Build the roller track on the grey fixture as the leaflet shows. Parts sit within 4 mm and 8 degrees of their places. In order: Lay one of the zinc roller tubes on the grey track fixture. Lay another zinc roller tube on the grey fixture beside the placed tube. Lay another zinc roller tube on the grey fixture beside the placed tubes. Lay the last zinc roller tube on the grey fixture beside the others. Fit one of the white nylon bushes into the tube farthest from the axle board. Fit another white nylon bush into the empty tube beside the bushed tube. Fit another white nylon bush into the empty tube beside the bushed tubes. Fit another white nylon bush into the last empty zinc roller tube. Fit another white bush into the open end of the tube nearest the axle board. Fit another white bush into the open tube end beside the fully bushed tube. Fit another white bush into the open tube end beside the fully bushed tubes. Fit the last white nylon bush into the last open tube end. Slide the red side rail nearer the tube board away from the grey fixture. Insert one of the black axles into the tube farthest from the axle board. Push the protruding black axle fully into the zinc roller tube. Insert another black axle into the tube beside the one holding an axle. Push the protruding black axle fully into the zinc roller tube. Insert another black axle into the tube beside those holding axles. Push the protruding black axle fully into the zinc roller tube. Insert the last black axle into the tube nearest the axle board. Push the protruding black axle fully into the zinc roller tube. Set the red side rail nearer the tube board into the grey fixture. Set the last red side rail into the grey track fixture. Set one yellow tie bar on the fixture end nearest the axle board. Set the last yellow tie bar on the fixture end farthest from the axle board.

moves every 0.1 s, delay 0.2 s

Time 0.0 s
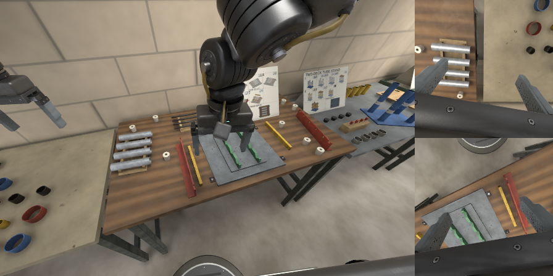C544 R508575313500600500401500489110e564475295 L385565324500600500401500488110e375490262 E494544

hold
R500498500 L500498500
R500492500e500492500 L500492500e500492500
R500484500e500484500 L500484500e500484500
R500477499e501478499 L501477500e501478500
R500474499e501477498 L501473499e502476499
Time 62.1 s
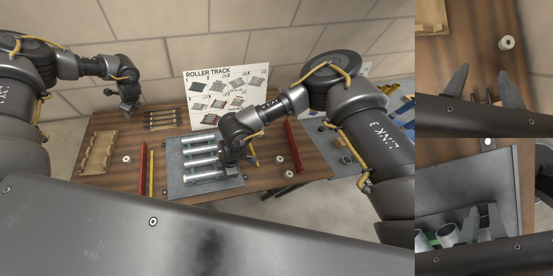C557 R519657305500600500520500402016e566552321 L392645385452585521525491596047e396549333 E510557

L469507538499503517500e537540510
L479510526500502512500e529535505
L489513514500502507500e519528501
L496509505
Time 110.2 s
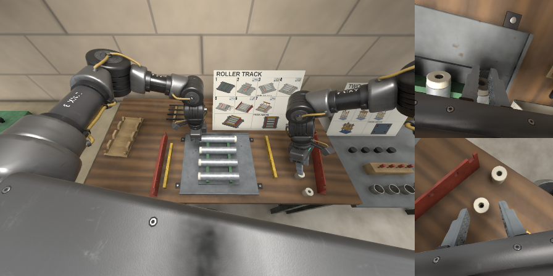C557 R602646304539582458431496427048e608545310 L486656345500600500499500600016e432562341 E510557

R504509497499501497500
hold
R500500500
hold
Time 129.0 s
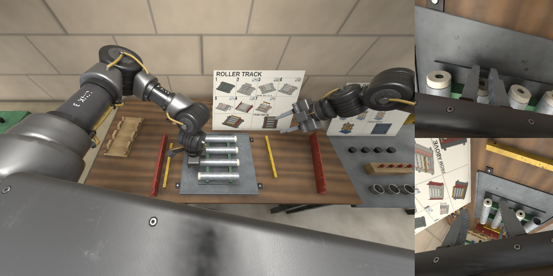C557 R576620346452584526535546418048e643540280 L486656315500600500499500600016e439560341 E510557

R536500529512493485500
R535500528511493485500
R536499528511493484500
R536500527510493484500
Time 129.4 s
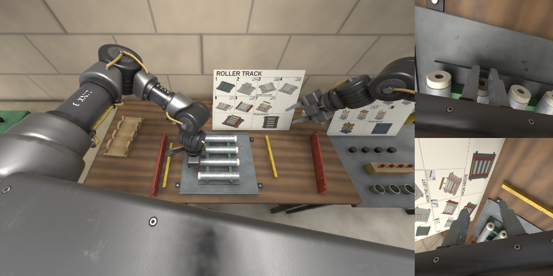C557 R590619358466587536553550431048e641536281 L486656315500600500499500600016e439560342 E510557

R536501528510493484500
R536503528509493484500
R535505527509493484500
R535508528509493483500
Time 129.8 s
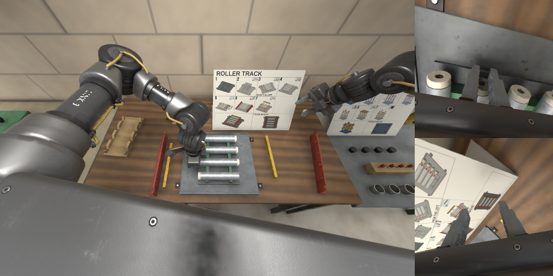C557 R605619370481587546570545445048e639536284 L486656315500600500499500600016e439560342 E510557

R535512527509493483500
R536517528508493483500e493517511
R536522527507493483500e494527510
R535528528507493482500
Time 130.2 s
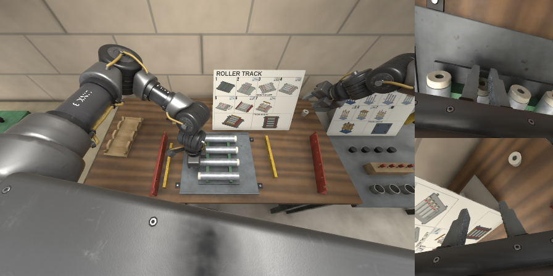C557 R620623382496583556585532458048e636540289 L486656315500600500499500600016e439560342 E510557

R535535527507494482500
R533537526507494483500e484541515
R531537524506495484500
R524532518505496487500
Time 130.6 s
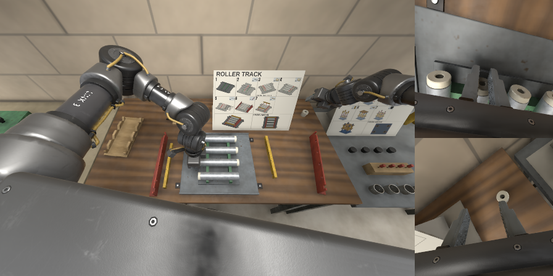C557 R634636394509577563594513470048e630555295 L486656315500600501499499600016e439560341 E510557

R514526511503498492500
R505518504
R500508500501500499500
R499502499
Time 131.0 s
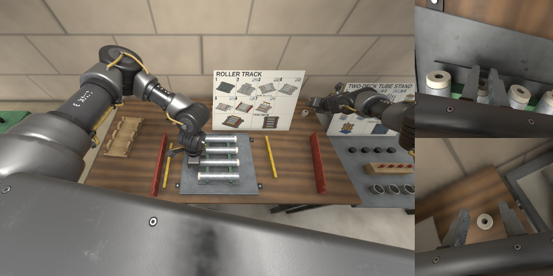C557 R643648400517571568597500475048e623567299 L486656314500600500499500600016e439560341 E510557

hold
hold
R494509499
R490517498
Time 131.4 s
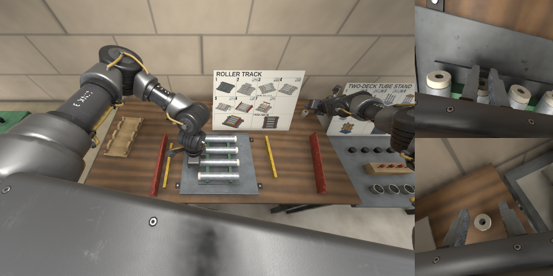C557 R643649400518571568597500475048e623568299 L486656315500600500499500600016e439561342 E510557

R491522499
R498520499
R500513500
R500505500
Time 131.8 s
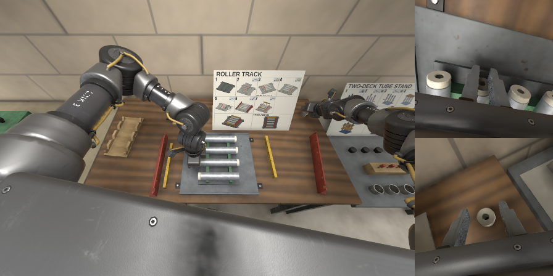C557 R640656400518571568597500475048e620573300 L486656315500600500499500600016e439560341 E510557

hold
hold
R500500499500500500460
R500500499500500500460
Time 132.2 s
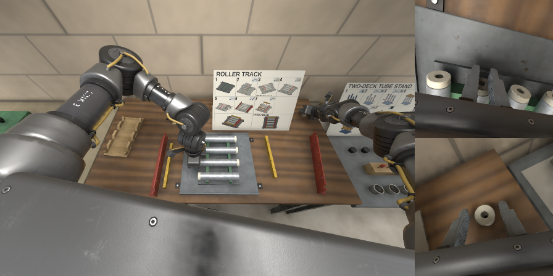C557 R640658400518571568597500475048e619575300 L486656315500600500499500600016e439561341 E510557

R500500500500500500460
R500499500500500500468
hold
hold
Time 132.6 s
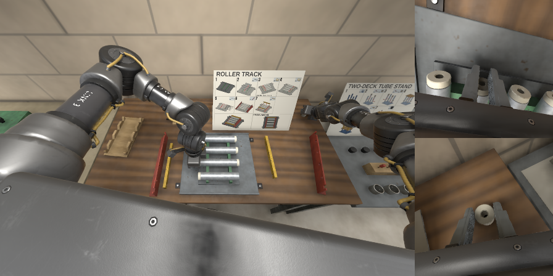C557 R640658400518571568597500475031e619575300 L486656315500600500499500600016e439560341 E510557

R499492499 L498500495
R497477497500501502500 L495500487
R491465491499502506500 L494499479
R481460480497504510500 L496499473
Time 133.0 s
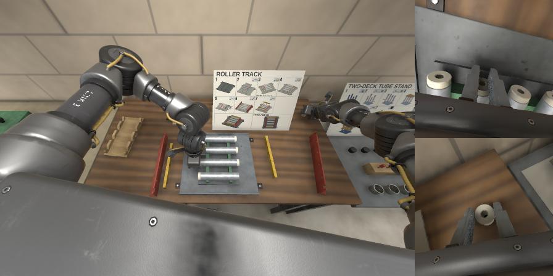C557 R640656399518571568597500475031e622571299 L486657313500600500499500600016e440561341 E510557

R473460472495505514500 L500500471
R469461469494506516500 L502500473e523500499
R468465468493506517500 L501500480e520497499
R467471468492507517500e516474482 Le510496500
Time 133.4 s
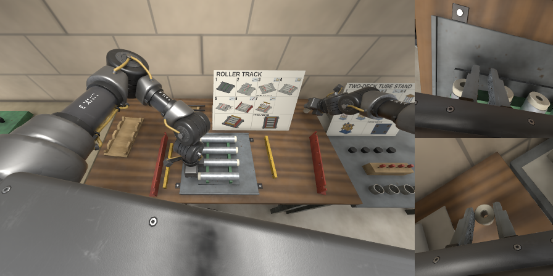C557 R632640391511576564594513469031e634555291 L485656303500600501499499600016e447563341 E510557

R466476467492507518500e513479484 L500500498
R465481467492508517500
R466486466491508517500
R466489466491508517500
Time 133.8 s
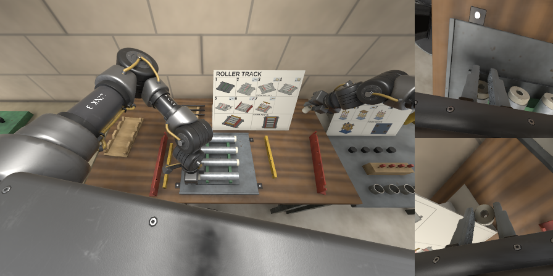C557 R619628377498583556585531457031e641546283 L485656299500600501499499600016e450562340 E510557

R466494466491508516500
R466498466490508516500
R466500466490508515500
R467500467490508515500e505499492
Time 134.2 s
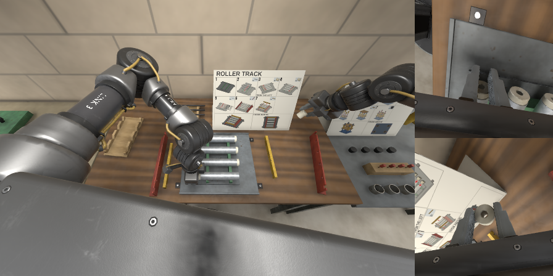C557 R605624363485587547571543443031e644545278 L485656299500600500499500600016e449562341 E510557

R466500466489508515500
R466500466488508515500
R466501465488509514500
R466501466488509514500
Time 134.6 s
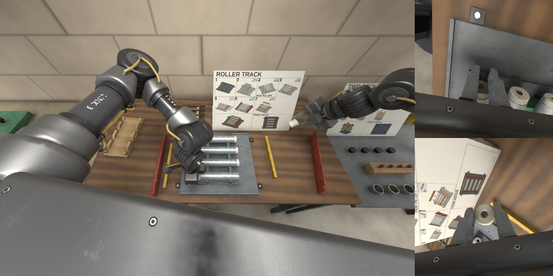C557 R592625349471589536554546429031e646546275 L485657299500600500499500600016e449563340 E510557

R466501466488508514500
R467503466488508514500
R466506466487508513500
R467510466487507513500e501511500
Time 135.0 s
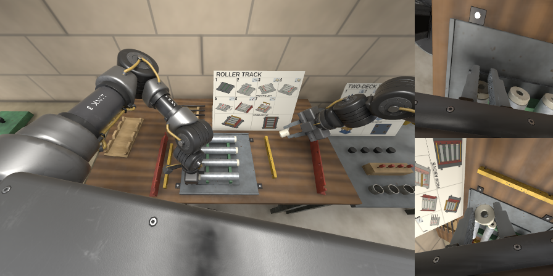C557 R578626334458587525535541416031e648550272 L485657299500600500499500600016e449562340 E510557

R467515466486507512500
R467520467486508512500
R467526467486507512500
R469531468487507511500
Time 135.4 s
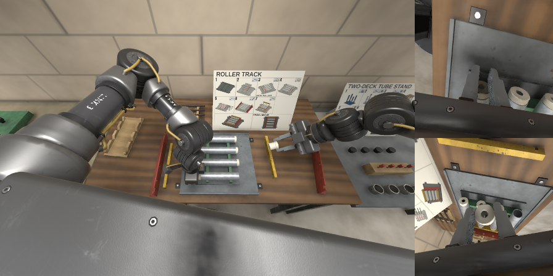C557 R565630320446583514519529406031e648555272 L485657299500600500499500600016e449562340 E510557

R470535468486507510500
R471537469487506510500
R473534474489505508500e492529503
R479525481492504506500
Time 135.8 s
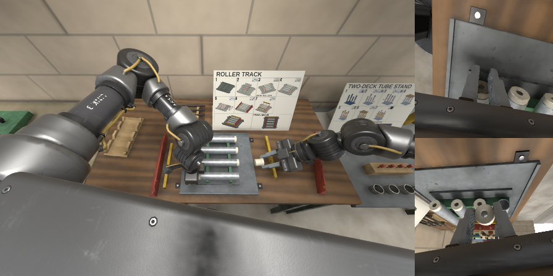C557 R552644307435576504506511401031e645569273 L485657299500600500499500600016e449562340 E510557

R483516489495502503500
R485511495
R489507499
R494503500500500500500
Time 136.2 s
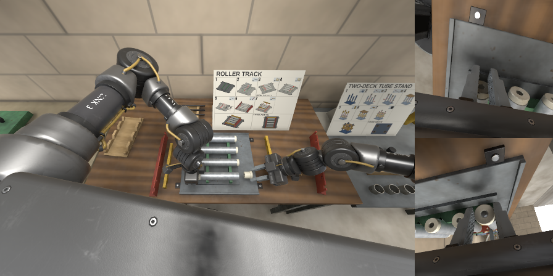C557 R543653300430571500501500400031e642576275 L485656299500600500499500600016e449562340 E510557

hold
hold
hold
R500499500 L501500500
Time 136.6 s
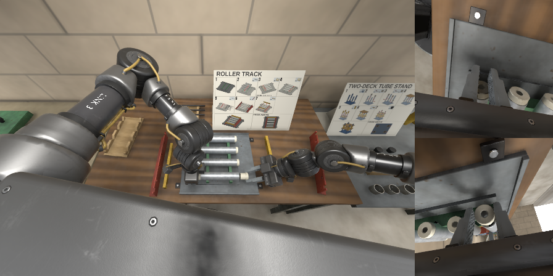C557 R541654299429571499501500400031e641578276 L485656299500600500499500600016e449562341 E510557

R498499500 L502500500
R495499500500501500500 L503500499
R492499499 L503500499
R490500499
R488500500
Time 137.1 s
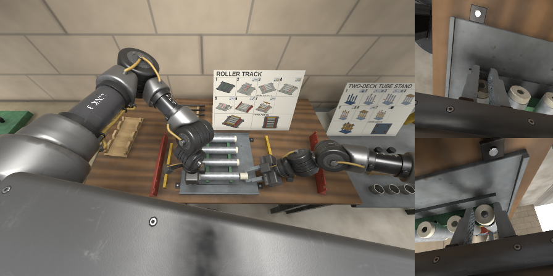C557 R540654299430571500500500400031e640578276 L486656299500600500499500600016e451562340 E510557

R486500500
R487499500
R491500500
R497500500
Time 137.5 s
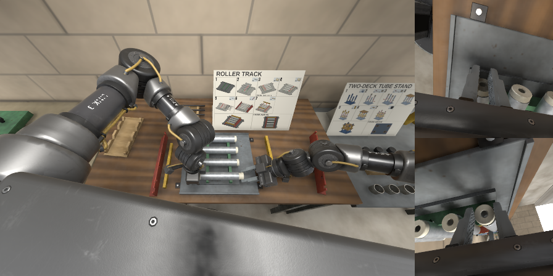C557 R535654299429571500500500400031e637580280 L486656299500600500499500600016e451562340 E510557

hold
hold
R500500500500500500513
hold
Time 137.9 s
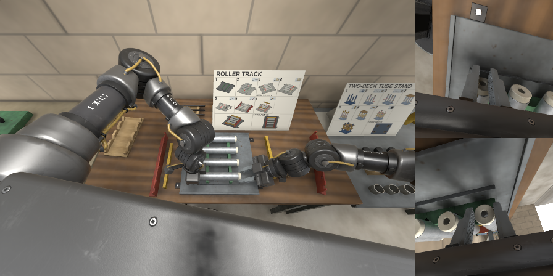C557 R533654299430571500500500400031e637580280 L486656299500600500499500600016e451562340 E510557

hold
hold
R504497499 L499496500
R513492499 L496489500
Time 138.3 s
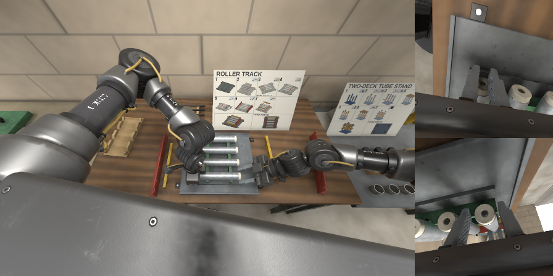C557 R533654299430571500500500400044e637580280 L486656299500600500499500600016e451562340 E510557

R515491500 L495480500
R509496500 L497472500
L499470500e503467502
R500500500 L499474500e507464499
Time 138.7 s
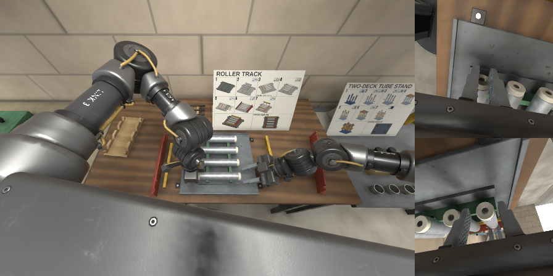C557 R538651299430571500500500400044e640578277 L485649299500600501499499600016e450555341 E510557

L497482501499504500518e501470499
L491492502498511500500e488486501
L485498504497516500500e476497503
L482500505497518500500
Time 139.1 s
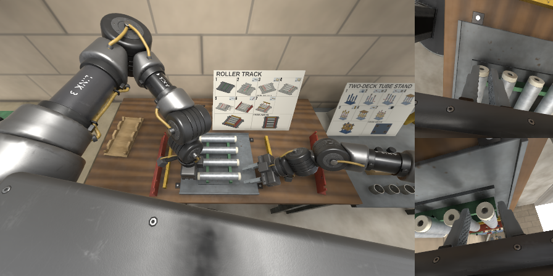C557 R538652299429571500500500400044e640578277 L483641299500600500506500600016e449544341 E510557

L482500505497519499500
L483501504497520499500
L483500505498520499500
L483500505498519499500
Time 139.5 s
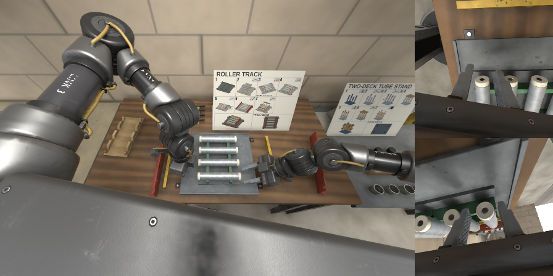C557 R538652299430571500500500400044e640578277 L476641301501600495532504594034e437545342 E510557

L483500505498519499500
L483500505497519499500
L482500505497520499500
L483500504498519499500
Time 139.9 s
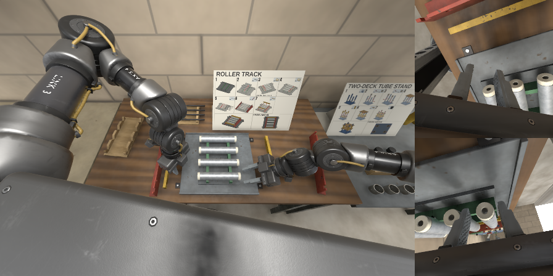C557 R538652299430571500500500400044e640578277 L469641303500600492558507582034e425546341 E510557

L483500505498519498500
L483500505497520498500
L482500505497520498500e475497494
L482500505498519498500
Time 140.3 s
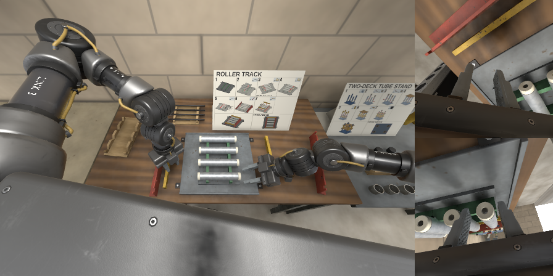C557 R538652299429571500500500400044e640578277 L462641305500599488578508562034e414546339 E510557

L483499505498519497500
L483500505497519497500
L483500505497519497500
L482500504498519497500
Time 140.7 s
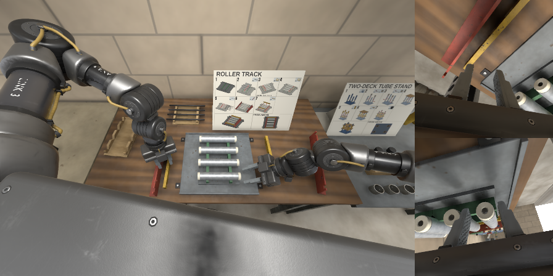C557 R538652299430571500500500400044e640578277 L455641307500599484592506538034e403545336 E510557

L482500505498519497500
L483501505497519497500
L486504504498516497500
L490510502499511498500
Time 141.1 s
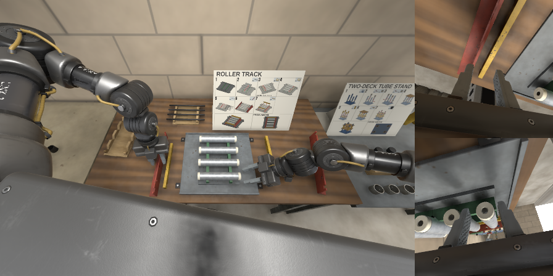C557 R538652299430571500500500400044e640578277 L447641309500598481599502511034e394546332 E510557

L494511502499507499500
hold
hold
hold
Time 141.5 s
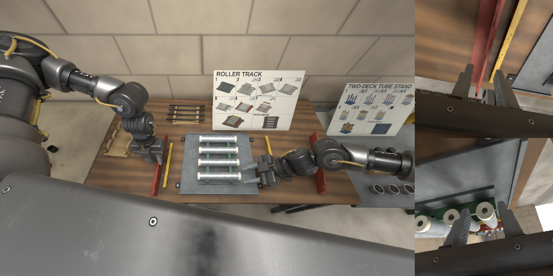C557 R538652299430571500500500400044e640578277 L444645310500598479600500499034e392548331 E510557

hold
hold
L501506511
L502513521500499500500e504504502
L501519520e505509503
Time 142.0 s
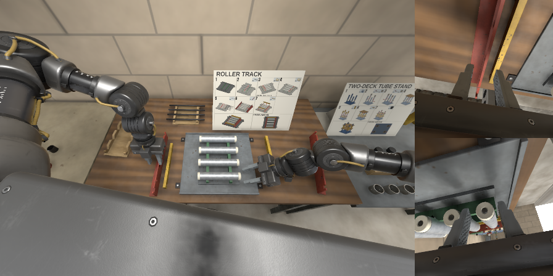C557 R538652299430571500500500400044e640578277 L444645310500598479600500499034e392549331 E510557

Re499500500 L501523514e504513502
L501525506e503518501
L499525501e504517501
L499515500
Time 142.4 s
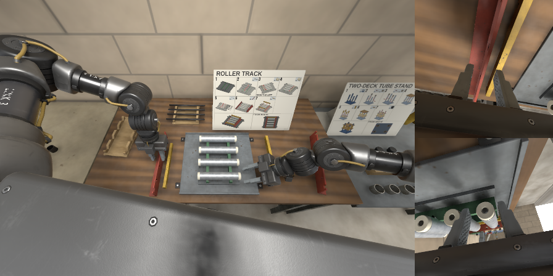C557 R538652299430571500500500400044e640578277 L445653317500598479600500500034e394554332 E510557

hold
hold
L500499500500499500466
hold
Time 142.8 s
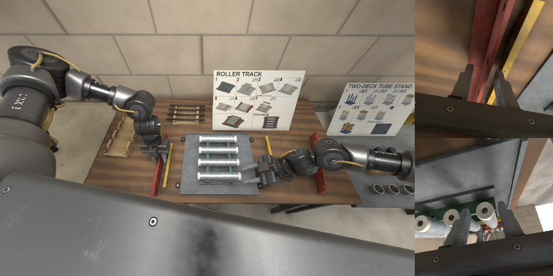C557 R538652299430571500500500400044e640578277 L445658318500598479600500500034e395556332 E510557

L500500500
hold
hold
hold
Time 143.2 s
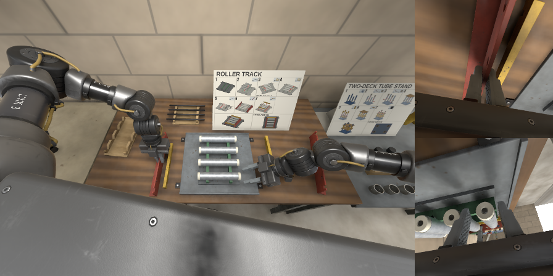C557 R538652299430571500500500400044e640578277 L445658318500598479600500501005e394556332 E510557

L499499500
L492492500
L482486502500501500500
L465487505
L453490506
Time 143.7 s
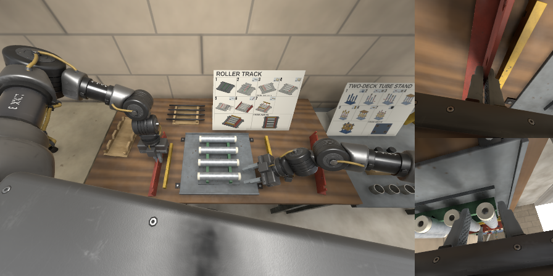C557 R538652299430571500500500400044e640578277 L441656318500598479600500500005e391554330 E510557

L452496506
L462500505501500500500e470504477
L477505503
L491507501
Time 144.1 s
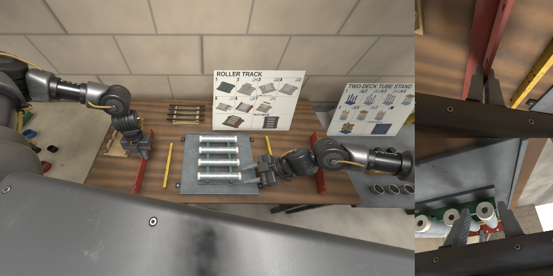C557 R538651299430571500500500400044e641578277 L424655320500598479600500499005e376553320 E510557

L499504500
hold
L501497500
hold
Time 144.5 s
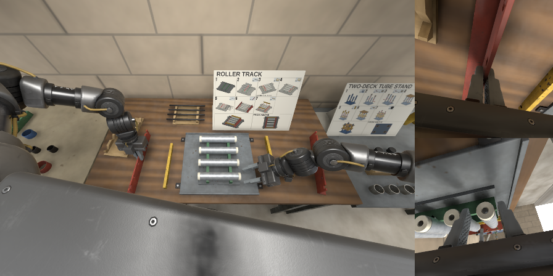C557 R538652299430571500500500400044e640578277 L421658320500598480600500500005e374555318 E510557

hold
L501500500500500500516
hold
hold
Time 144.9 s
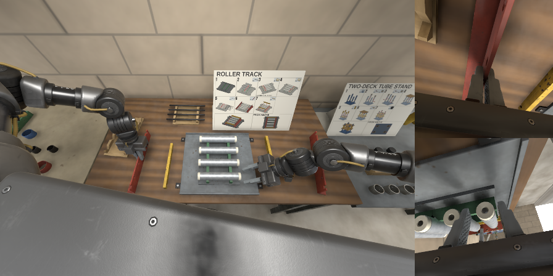C557 R538652299430571500500500400044e640578277 L421658320500598479600500500005e374555318 E510557

hold
L499500499
hold
L500494500
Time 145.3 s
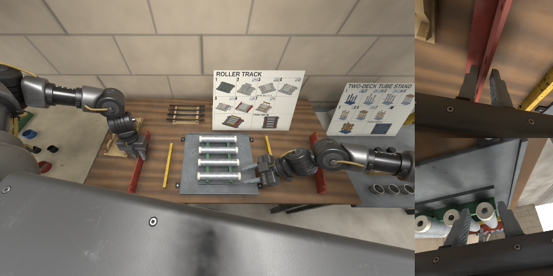C557 R538652299430571500500500400044e640578277 L421658320500598480600500500021e374555318 E510557

L500484500
L500477500
L500476499
L502481504500497499505
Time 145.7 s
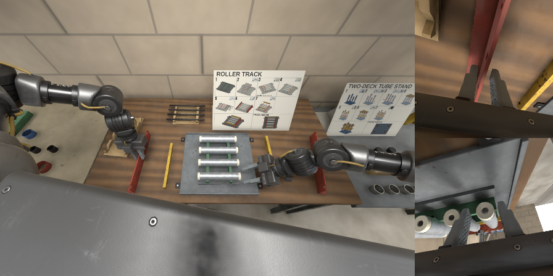C557 R538652299430571500500500400044e640578277 L421653320500598480600500500021e372552317 E510557

L506488513500490497500
L509492521501485496500
L511493525501482495500
L511494525500482494500
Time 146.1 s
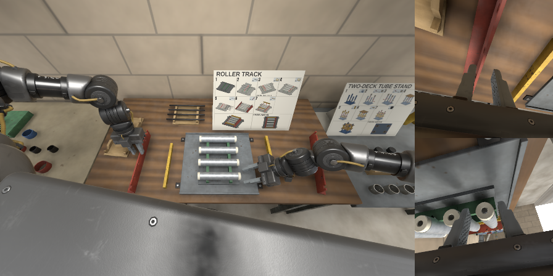C557 R538652299430571500500500400044e640578277 L423647325506598481599496512026e371549315 E510557

L511494525500482494500
L511495524499482494500
L511496525499482494500
L511497525498481494500e502499501
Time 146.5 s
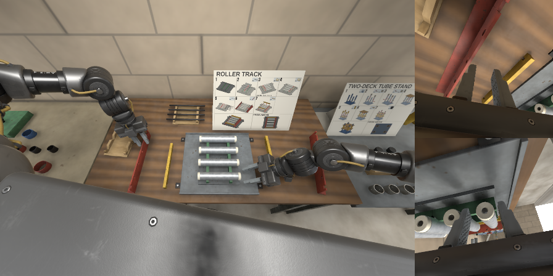C557 R538652299430571500500500400044e640578277 L427644336519597484592488537026e370550315 E510557

L511497525498482494500e502502502
L511497525497482493500e502503501
L511498525497482493500
L511499525496482493500
